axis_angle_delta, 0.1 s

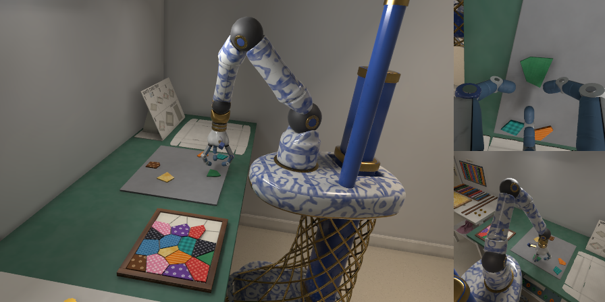R 330 -170 41, 1 2 -100, 89 -45 0, 49, tips 0 -33 134, 28 16 133, -28 16 133. Base. Camera 458 964 594, -14 -91 -40, -99 11 9

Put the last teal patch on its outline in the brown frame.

position: -1.6 -6.7 -0.7; rotation: -0.02 0.02 -1.00 18.0; gripper: 4.9; thumb: 0.0 0.0 0.0; index: 0.0 -0.1 0.0; middle: 0.0 0.0 0.0
base: 0.0 0.0 0.0
